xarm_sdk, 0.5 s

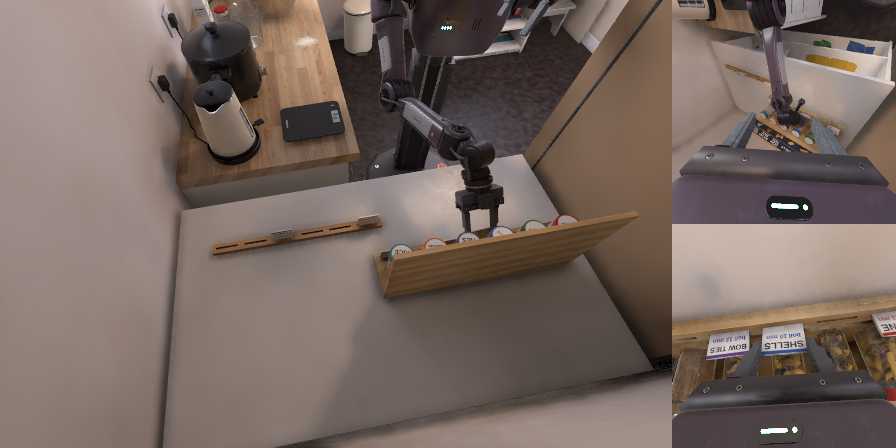R 717 38 64, 63 19 -75, -22 97 6, 61. L 332 68 412, 47 -45 -76, -9 83 -54, 80. Base. Camera 1157 -309 862, -49 -6 -87, -4 100 -4
right.set_servo_cartesian([717.1, 38.0, 63.6, 175.6, 41.0, -169.9])
right.set_gripper_position(473)
left.set_servo_cartesian([332.5, 67.9, 412.4, -144.5, 20.3, -159.9])
left.set_gripper_position(618)
base.move(0.0, 0.0, 0.0)

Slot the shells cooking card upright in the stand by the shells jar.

right.set_servo_cartesian([723.2, 42.3, 55.1, 180.3, 32.8, -167.4])
right.set_gripper_position(435)
left.set_servo_cartesian([332.7, 68.3, 412.4, -144.6, 20.4, -160.0])
base.move(0.1, -0.2, 0.0)
